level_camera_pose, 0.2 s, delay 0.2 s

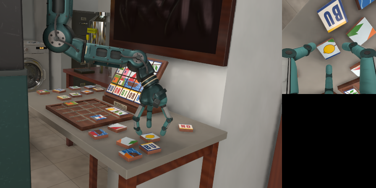R 57 355 919, 0 100 0, -90 0 43, 73, tips 0 -45 153, 39 22 153, -39 23 152. Base. Camera 1195, 2 24 97, 100 -6 0
R514589480500600500410500543073t500500500i500500500m500500500 B500500500

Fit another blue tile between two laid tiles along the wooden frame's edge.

R514593480500600500410500543069t500503500i497498500m502499501
